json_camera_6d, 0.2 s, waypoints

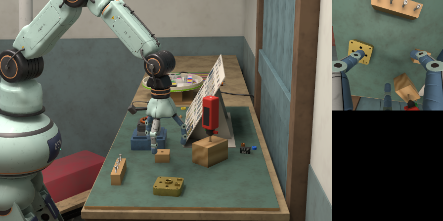R -12 100 1600, 3 95 30, 35 -29 89, 114, tips 0 -65 147, 56 32 147, -56 33 147. Base. Camera 693, -2 -96 -29
{"arm": {"position": [-0.012, 0.100, 1.600], "rotation": [-0.934, -0.081, 0.347, 0.355, -0.292, 0.888], "gripper": 0.114, "thumb": [0.000, -0.065, 0.147], "index": [0.056, 0.032, 0.147], "middle": [-0.056, 0.033, 0.147]}, "base": [0.000, 0.000, 0.000]}

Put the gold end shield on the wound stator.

{"arm": {"position": [-0.002, 0.135, 1.562], "rotation": [-0.959, -0.055, 0.277, 0.281, -0.290, 0.915], "gripper": 0.114, "thumb": [0.000, -0.065, 0.146], "index": [0.056, 0.032, 0.147], "middle": [-0.056, 0.033, 0.147]}, "base": [0.000, 0.000, 0.000]}
